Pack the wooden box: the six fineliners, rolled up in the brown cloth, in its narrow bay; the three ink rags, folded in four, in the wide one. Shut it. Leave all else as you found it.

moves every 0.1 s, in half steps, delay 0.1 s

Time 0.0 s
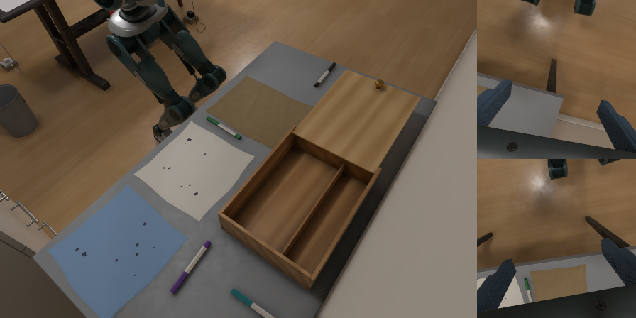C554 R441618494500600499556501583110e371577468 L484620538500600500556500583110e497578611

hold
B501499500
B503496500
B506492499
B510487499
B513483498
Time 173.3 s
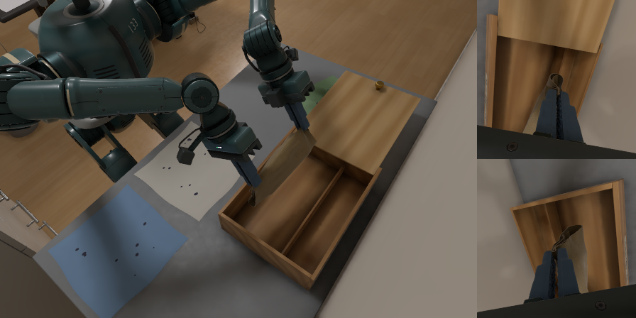C554 R498638337542584467434554552006e401580343 L526637372542585467567447448003e501591465

R526500480495500493500 L526500480495500493500
R527500477495500493500 L526500480495500493500
R527502477495500493500 L528502479495500493500
R527502477495500493500 L527502477495500493500
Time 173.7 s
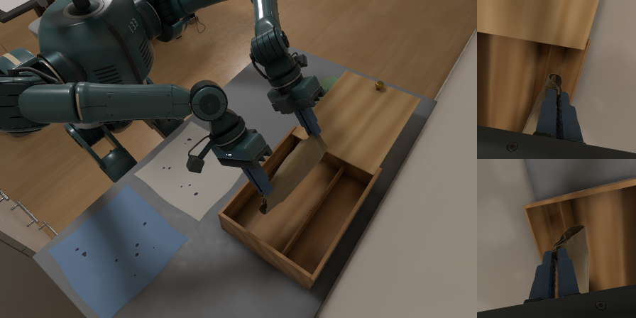C554 R504638332546581464436559550005e404583343 L532637368546581464564441450003e501593462

R525502478495500493500 L526500480496500495500
R526502480495500493500 L526500480496500495500
R527502477495500493500 L525502478495500493500
R525502478496500495500 L525502478495500493500
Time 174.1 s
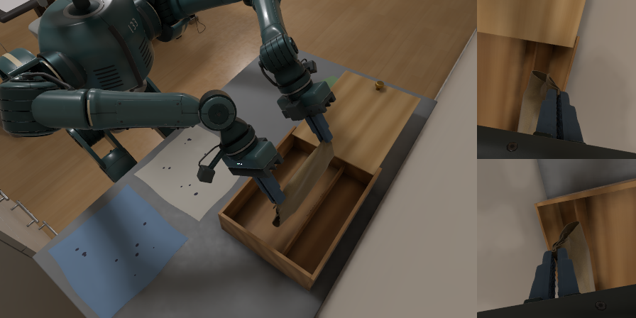C554 R510638327550577461439563548005e408586344 L538637363549578462562437452003e500596458

R525502478496500495500 L528502479495500493500
R526502480495500493500 L526504480495500493500
R524506481 L524506481496500495500
R524508481496500495500 L522508481496500495500
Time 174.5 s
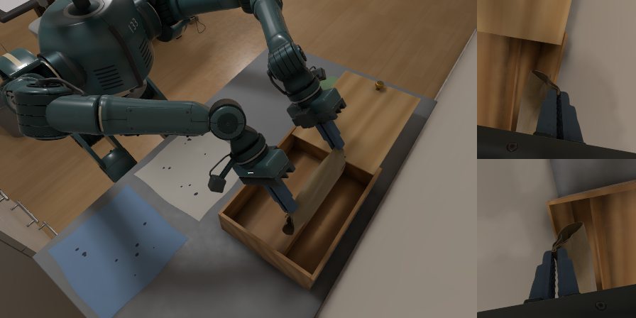C554 R516639323553574459441567546005e411590345 L543638358553574459559433454003e499598454

R521514482496500495500 L521512482496500495500
R518516486 L518516486498500495500
R515522489498500496500 L515522489e494508487
R513524490 L511524491499500498500
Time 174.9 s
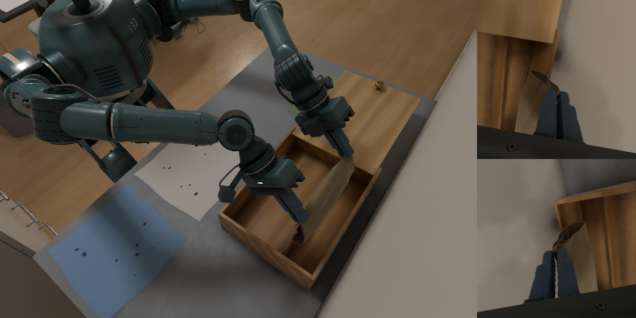C554 R520641319555572457443569544005e415594346 L548641354555572457557430456003e498601450

R509528491 L510526493
R508528492 L508530494497500499500
R505528496 L505528498
R502524499499500498500 L502522499
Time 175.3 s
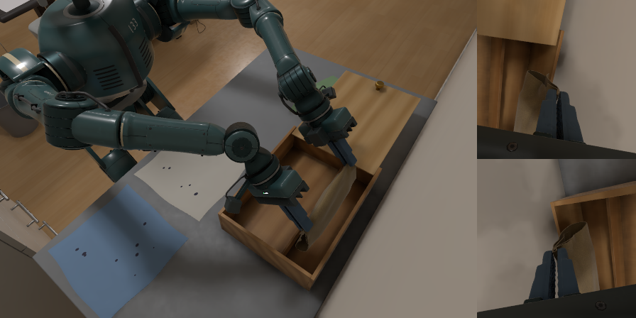C554 R523647317556571457444570544005e417598347 L550647353556571457556430457003e498604448

R498518501 L498516501
R500512500 L498514501
R500506500
hold
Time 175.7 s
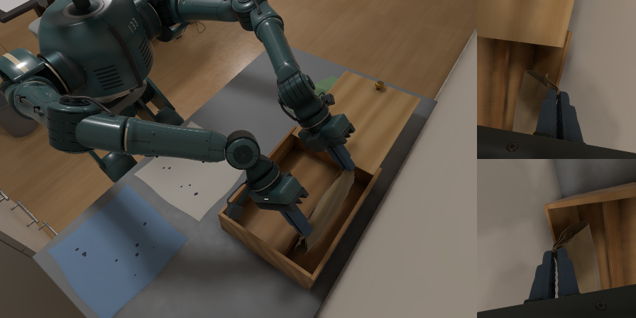C554 R523651317556570457445571543005e418600346 L550651353556571456556429457003e498606448

hold
hold
hold
hold
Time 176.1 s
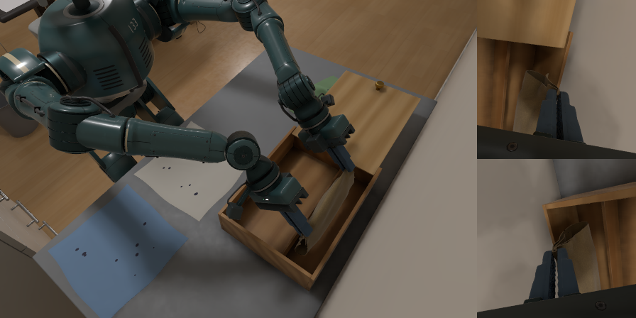C554 R523652317556570457445571544005e418600346 L550651353556571457556429457003e498606448

hold
hold
hold
hold
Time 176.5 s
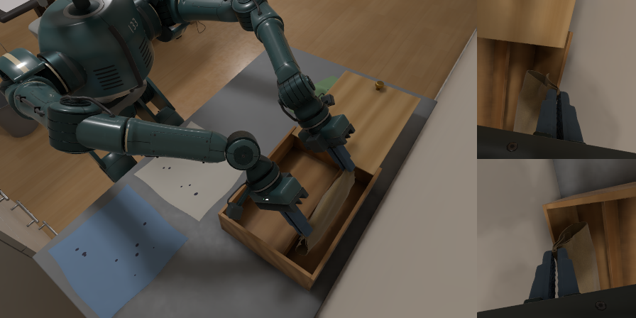C554 R523652317556570457445571544005e418600346 L550651353556571456556429457003e498606448

hold
hold
hold
hold
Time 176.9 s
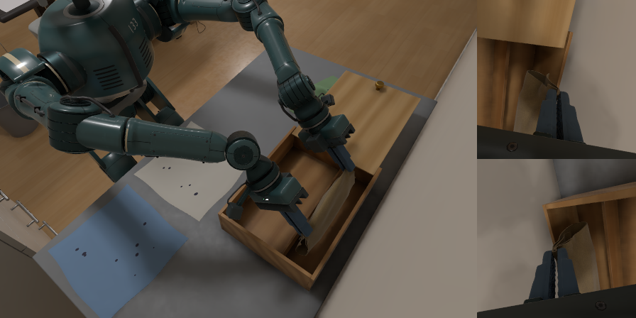C554 R523652317556570457445571544005e418600346 L550651353556571456556429457003e498606448

hold
hold
R500502500 L500502500
R500506500 L500506500
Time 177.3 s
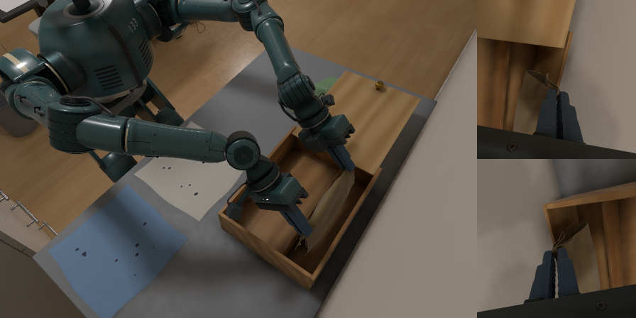C554 R523652317556570457445571544005e418600346 L550651353556571456556429457003e498606448

R500508500 L500508500
R498510501 L500510500
R498512501 L500510500
R498512501 L500512500
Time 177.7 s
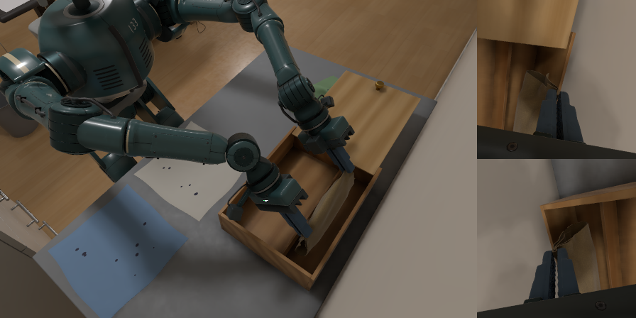C554 R523653317556570457445571544005e418601346 L550653353556571456556429457003e499607448

R500512500 L498512501
R500510500 L498512501
R498510501 L498512501
R498512501 L500512500
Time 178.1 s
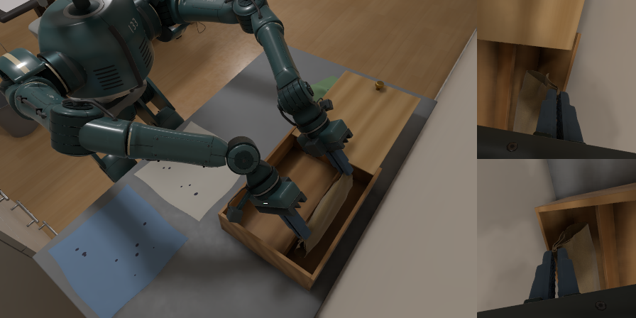C554 R523656317556570457445571544005e418602346 L550655353556571456556429457003e499608448

R498512501 L501512502502500499500
R500512500499500503500 L501510502
R500512500 L498510501
R500512500500500500500 L498512501
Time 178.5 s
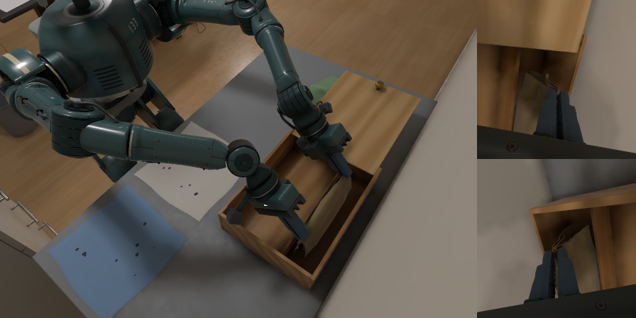C554 R522658317556571457444571543005e418603346 L550658353556571457556430456003e499609448

R498510501 L500512500
R498510501 L500510500
R498510501 L498512501
R500512500 L498512501
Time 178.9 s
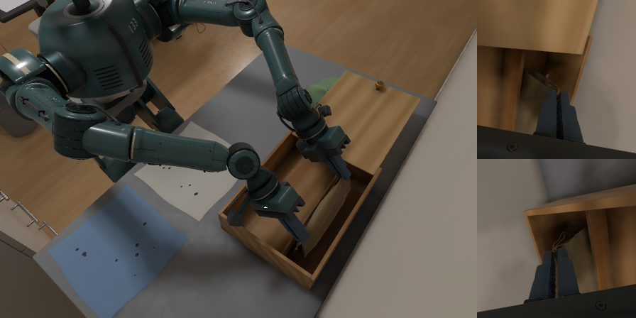C554 R522661317556571457444571543005e418604346 L550660353556571457556429456003e499610448

R500512500 L502512499
R502512499 L502510499
R503510497 L503510497
R505510496 L505508496
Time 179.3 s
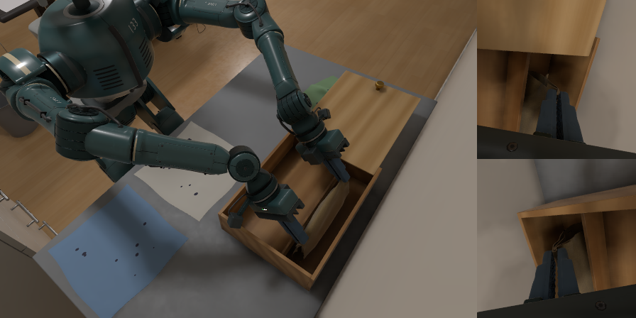C554 R522663317556571457444571543005e419605346 L550663353556571457556430456003e499612448

R505508496 L505508496
R505508496 L505508496
R507508495 L507508495
R505508496 L507506495
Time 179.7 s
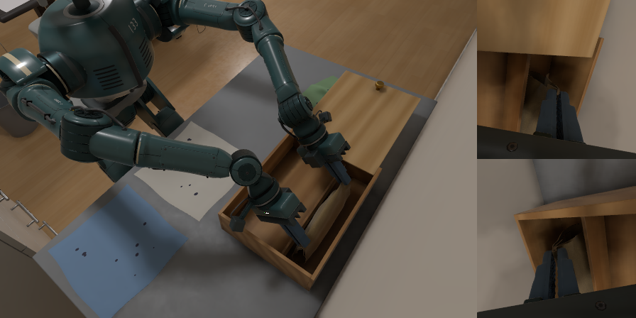C554 R523665316556571457444571543005e420607346 L551665352556571457556430456003e498613446

R505504496 L505504496
L502502499
L500502500
hold
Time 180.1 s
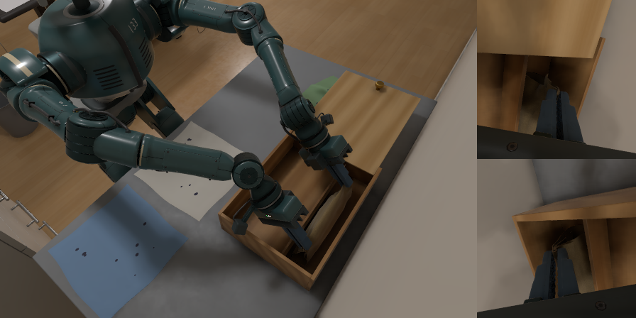C554 R524666316556571457444571543005e421609347 L552666351556571457556429456003e498614445

hold
hold
R500502500501500502500
R502504499 L502502499501500502500
R504506498502500504500 L504506498502500504500
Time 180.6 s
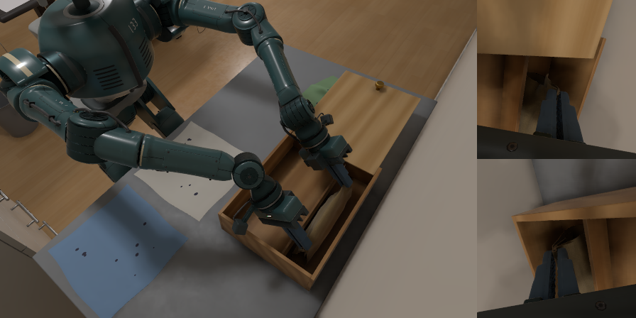C554 R524667316555571457444570544005e421609347 L552666351556571457556430456003e498615445

R504508498504500505500 L503508497502500504500
R503508497504500505500 L503508497504500505500
R503508497504500505500 L503508497504500505500
R505508498 L505508496504500505500
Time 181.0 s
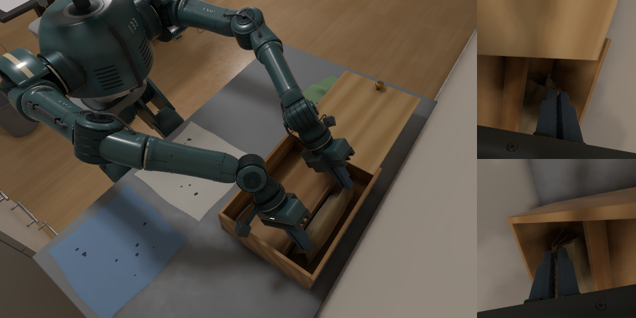C554 R525668315553574459441567545005e423612348 L553668351553574459558433454003e496616443

R505508498502500504500 L505508498504500505500
R503508497502500505500 L502508499502500505500
R502508499504500505500 L502508499502500504500
R502508499504500505500 L502506499503500503500
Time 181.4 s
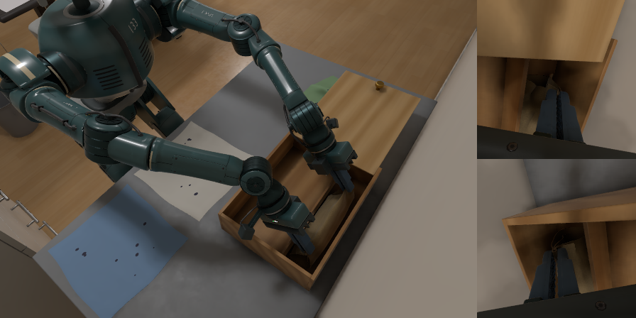C554 R526670315550577460439564547005e425615351 L554670350550577461561436453003e494619439

R500508500504500505500 L500506500504500505500
R500508500504500505500 L500508500504500505500
R498508501504500505500 L500508500504500505500
R497508503502500505500 L498506501504500505500
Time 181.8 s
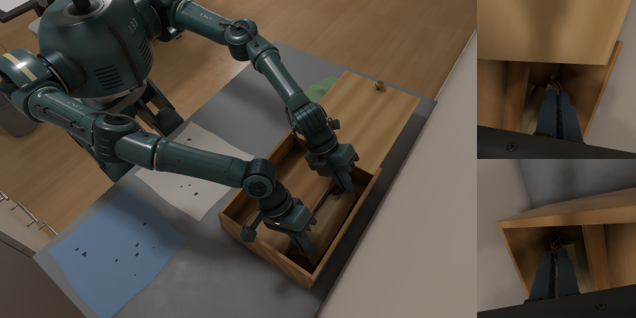C554 R526672315548580463437560549005e427619354 L554671350548580463563440451003e492620437

R496504502502500505500 L497504503504500505500
R495504504504500505500 L495504504502500505500
R495504504504500505500 L495504502502500504500
L495502504503500503500
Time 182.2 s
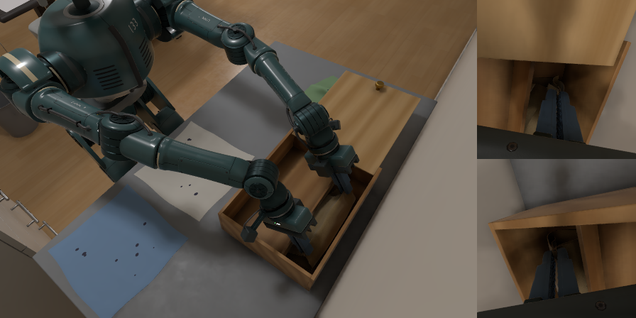C554 R525673315545582465435557550005e429621357 L553672351545582465565443449003e490622434

R497502503501500502500 L497502503
hold
hold
hold
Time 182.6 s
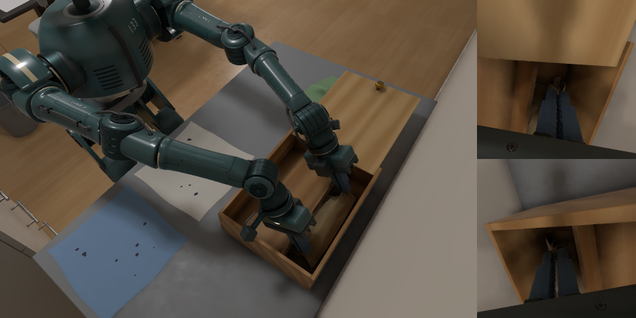C554 R525673316544583466434555551005e429621357 L552672351544583466565444449003e490622434

R501500497500500500510 L500500500500500500512
hold
R502500499 L502500499
R502498499502500499500 L502498499
R502498499 L502498499499500503500
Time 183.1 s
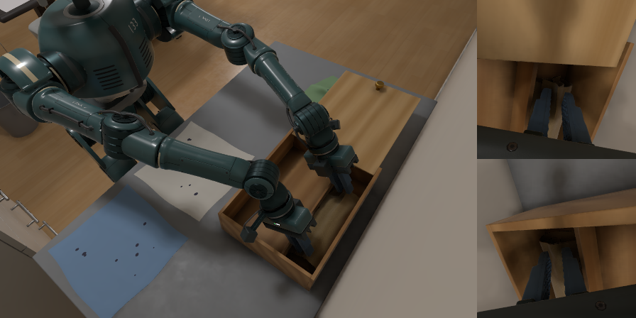C554 R525673315543583466434555551015e430622358 L553672351544583466565444449015e489622434

R502498499e518518536
Re518516536
Re511512526
Re508508518
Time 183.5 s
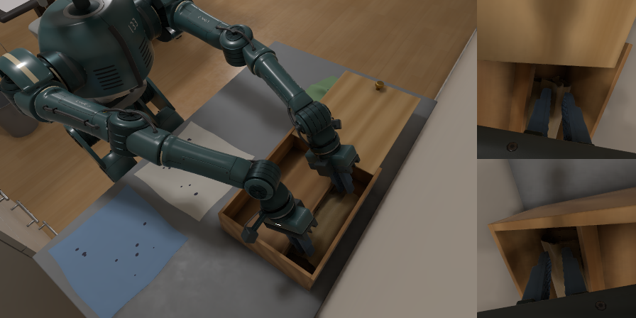C554 R525673315544584467434555551015e431623362 L553672351543584466566445449015e489622433

Re508508518
Re508508518
Re508508518
hold
R499494503 L498494501
R495488504 L497488503
R493478503 L493480505502498499500
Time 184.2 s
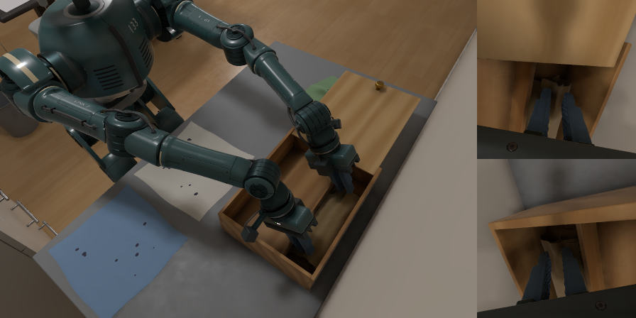C554 R525672316544583466434555551015e431622360 L553671351543583466566445449015e489622433

R492474506 L492474506
R491470509501500502500 L490470507
R491472509 L491472509
R491472509501500502500 L492472508501500502500
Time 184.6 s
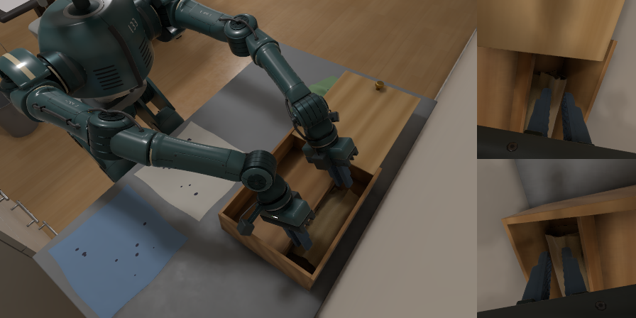C554 R523666317543584466434555551015e427615354 L551666352544584467566445449015e492617437

R490472507502500504500 L492472506503500503500
R491472509 L490472507
R491472509503500501500 L488474507501500502500
R486474508503500503500 L489472509502500504500
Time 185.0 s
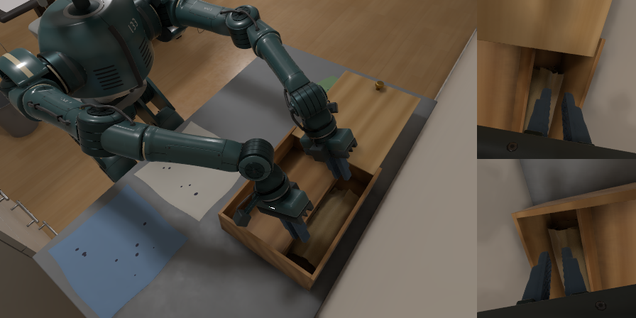C554 R521660319542585467433553552015e425610351 L549660354543585468567447448015e494613439

R487472510503500503500 L487474510
R488474512503500503500 L486476508503500503500
R488474512502500504500 L487476510504500505500
R489480509502500504500 L488478507
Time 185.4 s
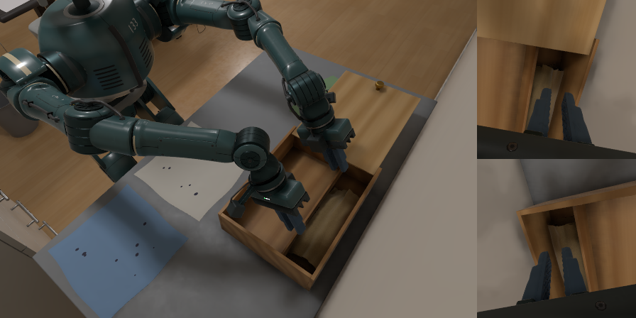C554 R518655321540586469432551553015e422605349 L546654356541586469568449447015e495609442

R490480507503500503500 L491480509502500504500
R493486505 L494486507
R495490504501500502500 L495490504
hold
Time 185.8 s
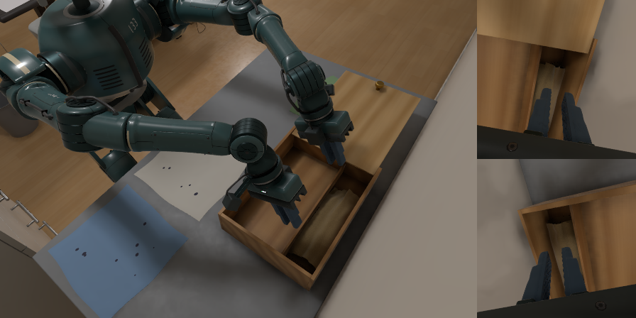C554 R516651322538587470431549554015e420602349 L544650358539587470569451446015e496606444

hold
R500500500
hold
R498500501500500500513 L496500502501500502513
R485498506503500503500 L486498508503500503500
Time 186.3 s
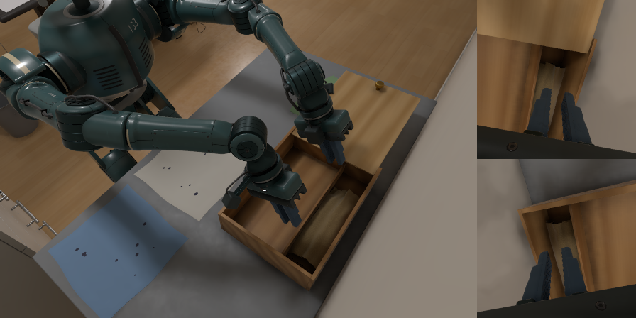C554 R516651322538588470431548554017e420602349 L544650358539587470569451446015e496606444

R468498512504500505500 L473496518504500505500
R451496522506500508500 L458496529506500508500
R438494528509500511500 L445496538507498512500
R432494530512498512500 L439494540510498513500
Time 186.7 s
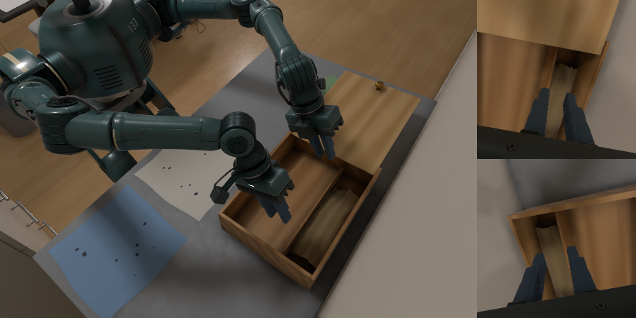C554 R508650326534590473429543555028e415598344 L537649363534590474571457445024e498604448

R430494529510498513500 L437494541511500515500
R430494529510500513500 L437496541511500515500
R431496531510500513500 L437496541510500513500
R431500533510500513500 L436500539508500514500
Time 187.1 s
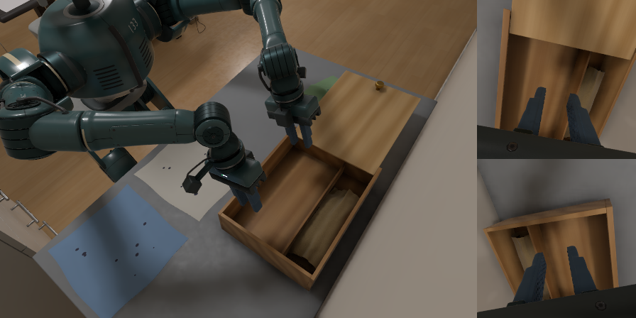C554 R493649332526594480425533558028e405592338 L523648371526595481575468442028e501600456

R433504532510500513500 L438504538508500514500
R434510534510500513500e463486486 L437510536510500513500
R437514535509500511500 L437514535509500511500
R435518535509500511500 L435516535509500511500e504494518
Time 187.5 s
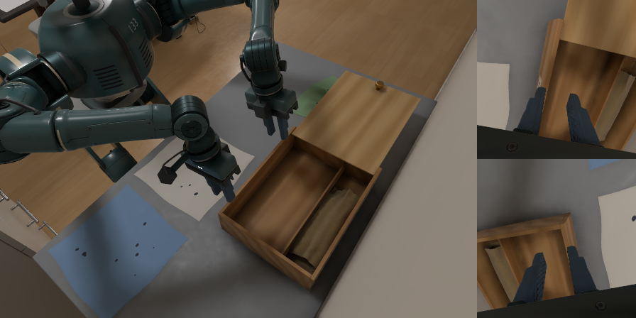C554 R479650339517598486423522560028e396589334 L510650380517598487577479440028e502598461

R437518535509498511500 L436518533507500512500e502492514
R437518535509498511500 L438518532507500510500e504498514
R437520535507500510500 L438520534509498509500
R438520534507500510500 L438520534509500511500
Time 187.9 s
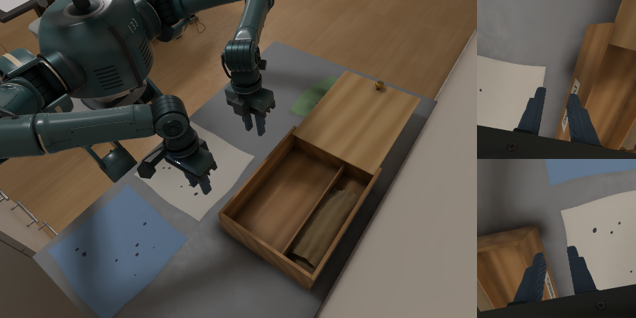C554 R465654346510599493421513560028e388588331 L496653387510599492579487440028e503597465

R438522534509500509500 L438522534507500510500
R441526535509500509500 L440526533506500508500
R443530534506500508500 L441530530506500508500
R448536532503500507500 L447536528505500507500
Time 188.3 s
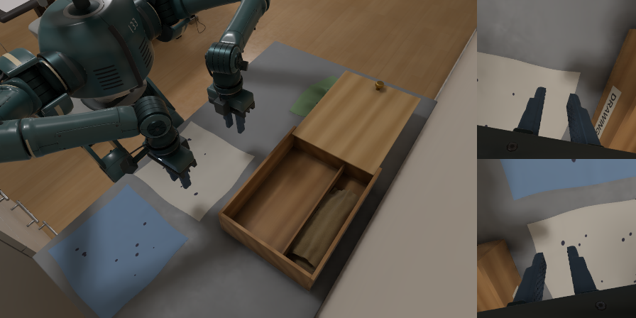C554 R452659354504600498421504561028e381589328 L483659394504600498579496439028e504599467

R451540528 L449540529
R459536525503500503500 L457536526502500504500e501502502
R464532522e487504495 L463530521e488466497
R472524517 L473522514e479444492
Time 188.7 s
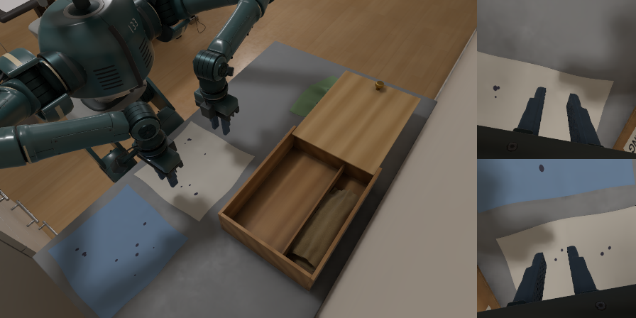C554 R442667360501600500421501561028e377592326 L473667400500600500580499439028e505600467

R481516511501500502500 L483516512501500502500e476444491
R490510507 L492510508e485468496
hold
hold
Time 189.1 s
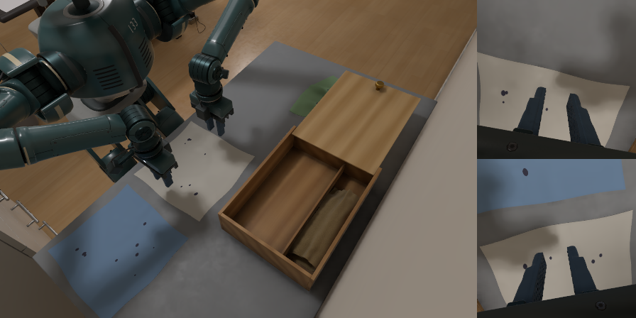C554 R438671362500600500421500561028e376592325 L469670402500600500580500439028e501590466

hold
hold
R500510500 L499510498
R499520498 L497520499500502500500
R501528497 L497528499e496500486
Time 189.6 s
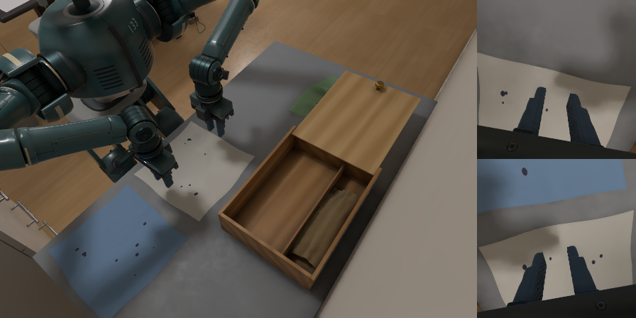C554 R438672362500600500421500561028e376592325 L469671402500600500579500439028e501591466

R501532497 L497532499500502500500e493494484
R500534496500498500500 L497532497499504498500e492496482
R500532496 L498530496e492500482
R499526498 L499526498500502500500e494498485
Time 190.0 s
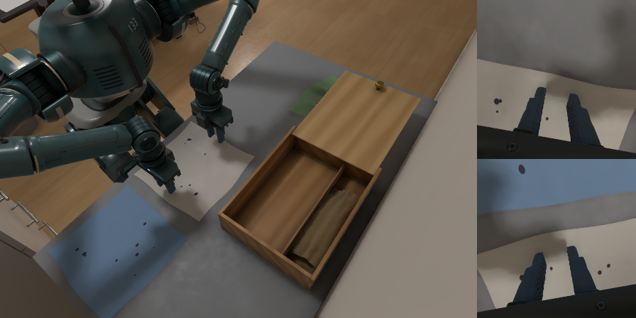C554 R438679361500600500420500560028e378595325 L469678402500600500578500437028e500590462

R500520500 L499520498e495498489
hold
hold
hold
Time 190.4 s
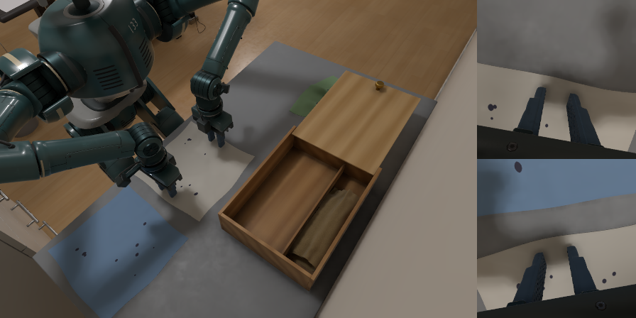C554 R438682361500600500420500560028e379597324 L468681401500600500578500437028e499590460

R500500500
R499504498 L500502500
R499506498 L500506500
R500506500 L500506500
R500506500 L500506500
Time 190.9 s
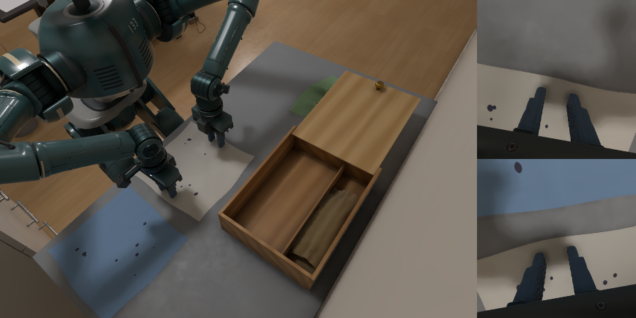C554 R438683360500600500420500560028e379598324 L468682401500600500578500437028e499591460

R500506500 L500506500
R500506500 L500506500
R500508500 L500506500
L500506500
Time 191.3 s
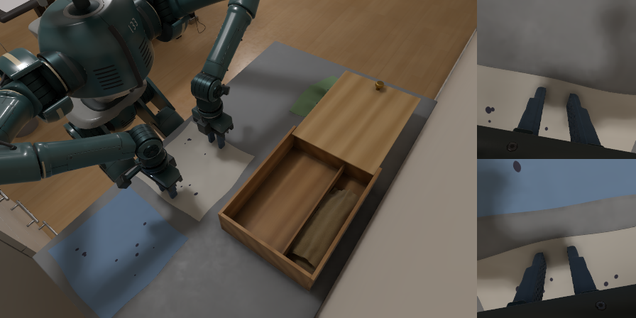C554 R438684361500600500420500560028e379598324 L468683401500600500578500437028e499591459

R500506500
hold
R500506500500500500500
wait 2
R500506500500500500490 L500504500500500500490
R500506500500500500490 L500504500500500500490
